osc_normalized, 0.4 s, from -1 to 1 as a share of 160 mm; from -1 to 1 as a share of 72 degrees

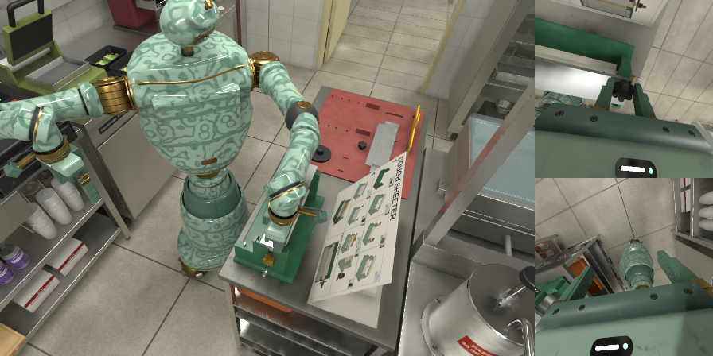R 359 -358 1140, 0 0 -100, -77 -64 0, 110. L 626 95 1057, 0 0 -100, 76 -66 0, 33. Base. Camera 1008 -86 1780, -62 23 -75, 33 94 1

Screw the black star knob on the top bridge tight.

[0.000, 0.000, 0.000, 0.000, 0.000, 0.000, -1.00, -0.001, 0.004, 0.003, -0.001, 0.000, -0.089, 0.60, 0.000, 0.000, 0.000]
